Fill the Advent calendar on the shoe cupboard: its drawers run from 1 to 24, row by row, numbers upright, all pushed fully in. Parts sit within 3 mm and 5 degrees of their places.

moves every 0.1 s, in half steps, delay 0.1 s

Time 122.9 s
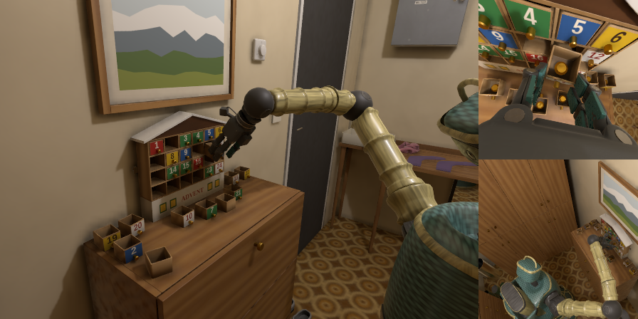C518 R482567483453576544570501572049e607531527

R494498506494490494500
R493496508494490494500
R492496506494492492500
R492496506494492492500
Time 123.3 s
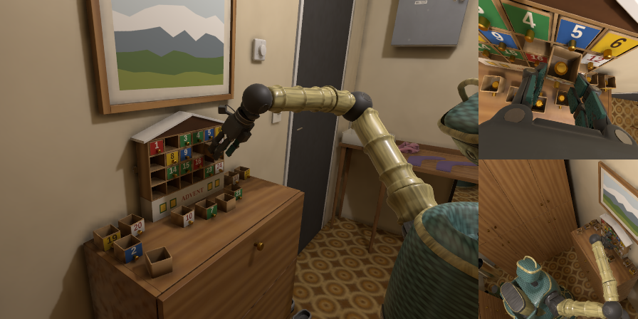C518 R481566485454580539566501575049e607532528

R494496506494490494500
R493496508494492494500
R493496508496492494500
R496496505496494494500e495512509
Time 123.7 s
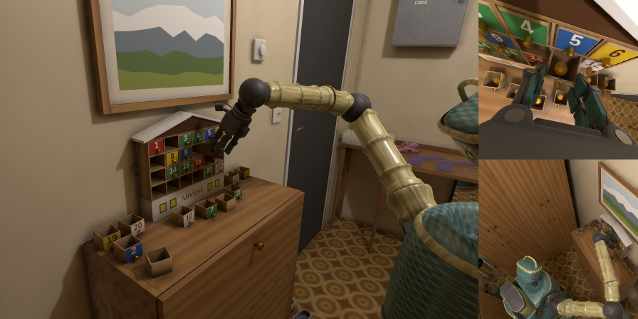C518 R480564487457584534562501578049e606533528

R496496507496494494500
R493496508497494497500
R494496506
R492498506500500500500
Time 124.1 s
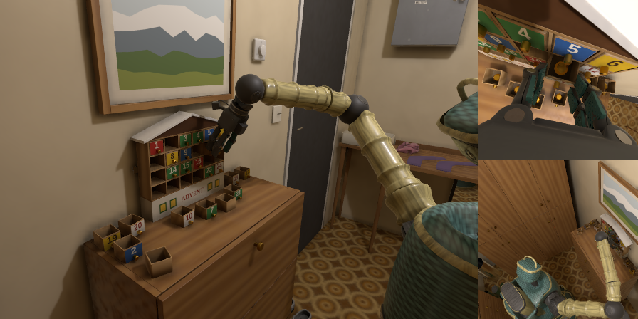C518 R479564488459586529559500581049e605535530

R489500507
R492500506
hold
hold
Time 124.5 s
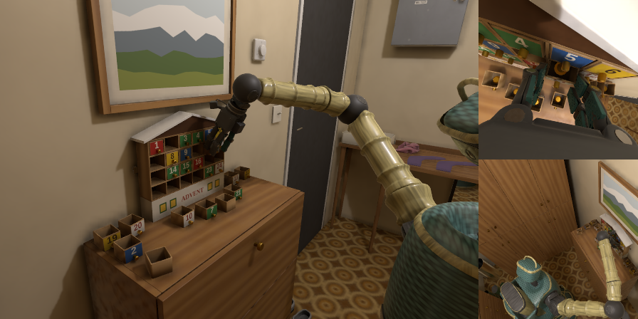C518 R477564490459587529559500581049e604535529

R501498498500500500512
hold
hold
R498500499
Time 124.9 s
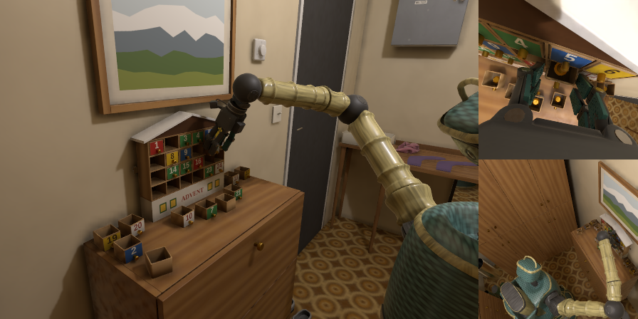C518 R477563490459586529559501581061e604535529

hold
R509504491
R525508477
R529506476500502500500
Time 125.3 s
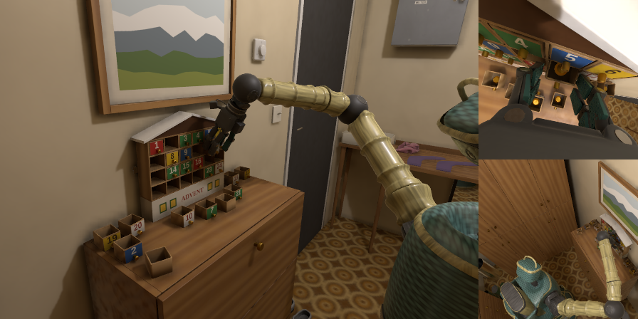C518 R478564489459587529559501581061e605535529

R518504483
R507502492
hold
R503498499500500500468
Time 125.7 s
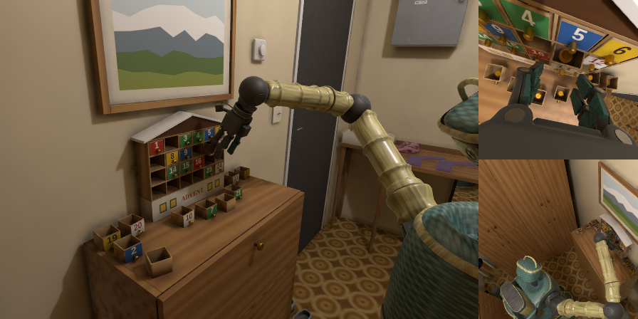C518 R482565486459586530560501580061e607534529

hold
R500500500
hold
hold
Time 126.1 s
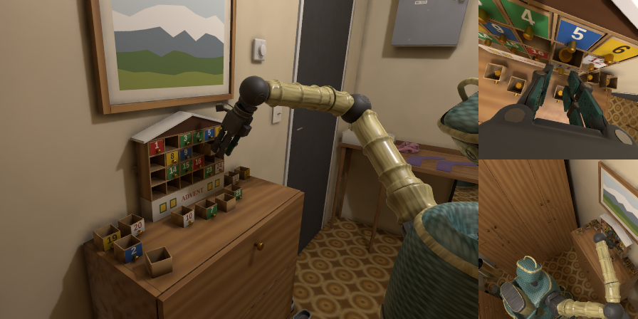C518 R482565486459586530560501580029e607534530

R492500504e493506502
R482500511e487508502
R473500518
R473500518
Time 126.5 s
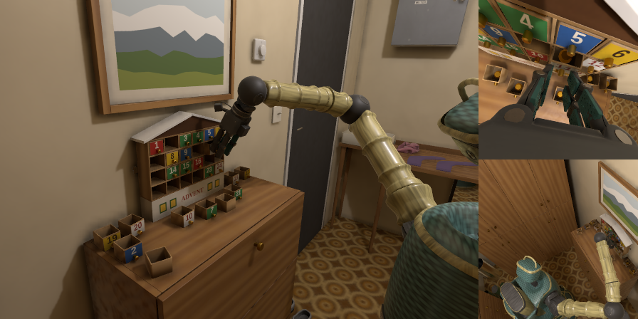C518 R480565487459586529560501580029e606535530

R481500513
R489500507
hold
hold
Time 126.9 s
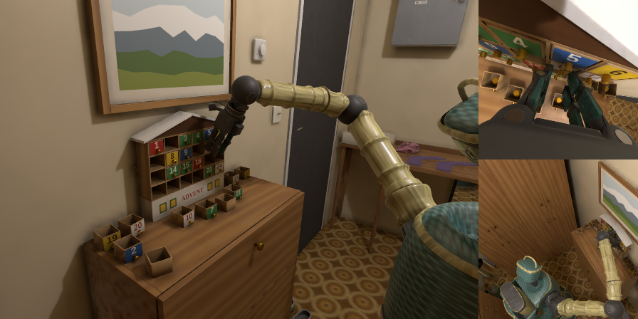C518 R476565490460587529560501580029e604535529

R506498494
R518500483
R530512461e509500503
R535526440500500500531e503498499
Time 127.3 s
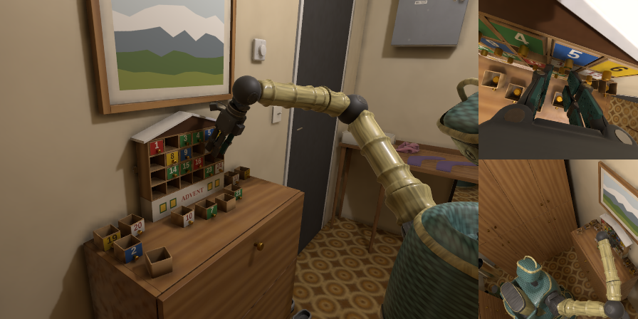C518 R478565488459587529560501580029e605535529

R525544424e489492490
R514556414e474488483
R506564411501500498500e461486477
R504566413e456486475
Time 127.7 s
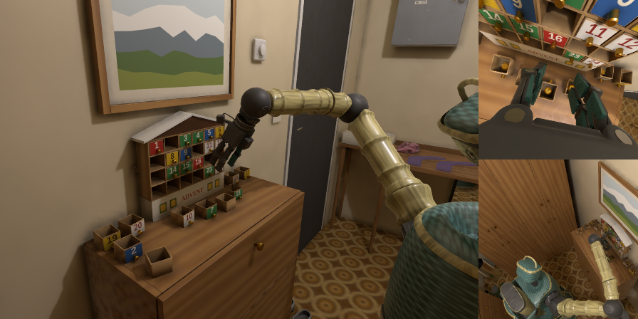C518 R484574473459586530560501580060e603534527

R504562419e456488475
R503552427498502499500e460488474
R502544442e465492478
R501534454e470494482
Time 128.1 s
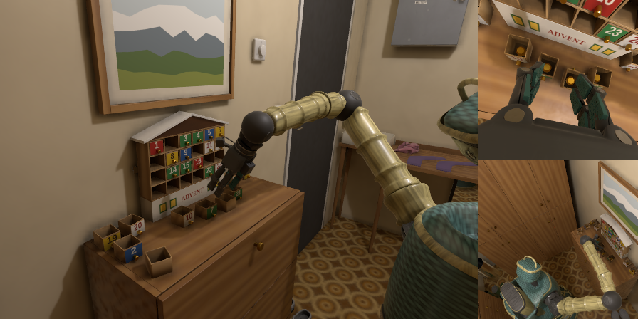C518 R485587456460586530561500580060e594530522

R502524469e479496487
R503514480e488498492
R501506490e494500498
hold
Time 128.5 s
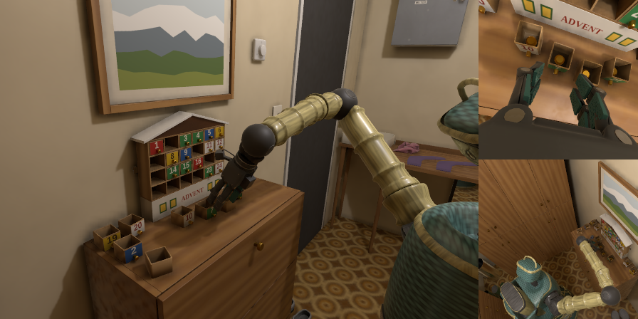C518 R485593449460587530561500579060e589529518

hold
hold
R496512501
R490526505
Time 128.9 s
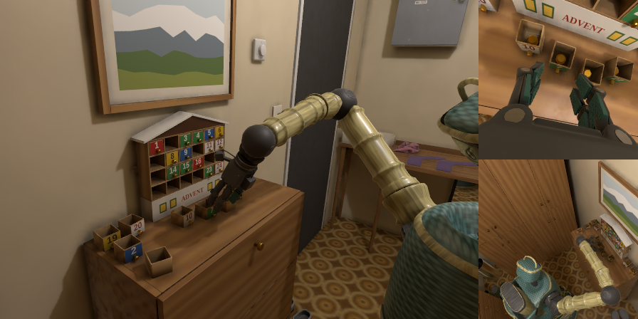C518 R485593448460587530561500579060e589529518

R482540509
R479548514e477520505
R476542515e479522508
R476530515e484518505
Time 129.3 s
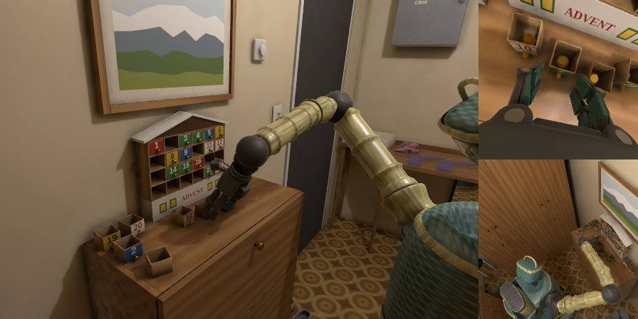C518 R481602451461587530561500579060e585532519

R483516513e491512503
R489506509e496506501
R494502504e498502499
R498500499502502501500e497502501
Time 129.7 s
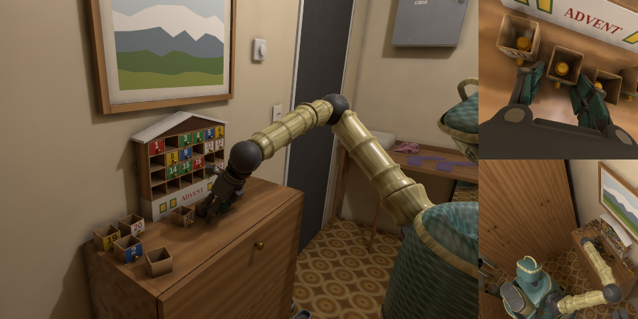C518 R477606453461587530561500579060e583535520

Re498500499
R500500500500500500477
hold
hold
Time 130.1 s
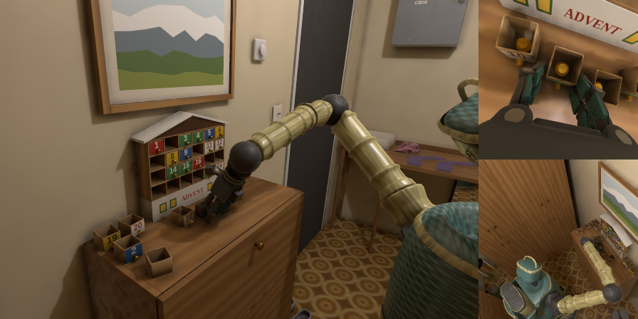C518 R477606453461587531561500579050e583535520

hold
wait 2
R501488498
R499470497
R491446491501502503500
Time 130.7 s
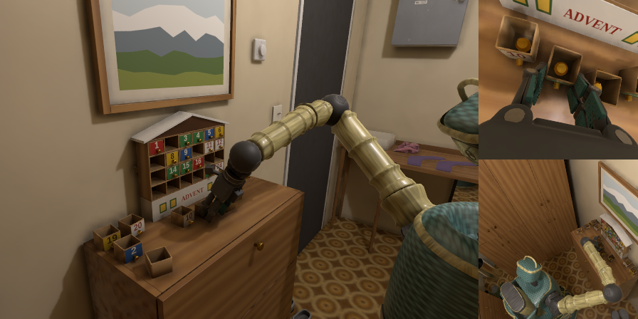C518 R477605453461587531561500579049e583535520

R481428481503504505500e496470473
R466416470506506506500e482464458
R456414460508506507500e471458442
R449416451508508509500e466454432
